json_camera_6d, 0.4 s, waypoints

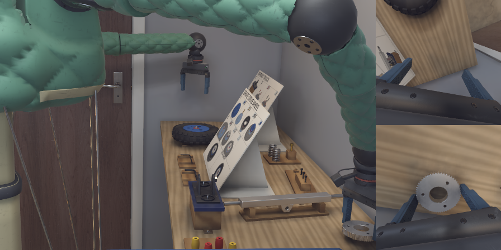R 438 258 1288, -3 97 25, -47 -24 85, 91. L 30 -159 2278, -3 97 25, -85 -16 50, 110. Base. Camera 591, 3 -97 -25
{"right": {"position": [0.438, 0.258, 1.288], "rotation": [-0.882, 0.087, -0.462, -0.469, -0.235, 0.851], "gripper": 0.091}, "left": {"position": [0.030, -0.159, 2.278], "rotation": [-0.520, 0.197, -0.831, -0.854, -0.158, 0.496], "gripper": 0.110}, "base": [0.000, 0.000, 0.000]}

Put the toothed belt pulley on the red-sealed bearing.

{"right": {"position": [0.434, 0.170, 1.280], "rotation": [-0.889, 0.084, -0.451, -0.457, -0.237, 0.857], "gripper": 0.081}, "left": {"position": [0.029, -0.159, 2.278], "rotation": [-0.520, 0.198, -0.831, -0.854, -0.157, 0.496], "gripper": 0.110}, "base": [0.000, 0.000, 0.000]}
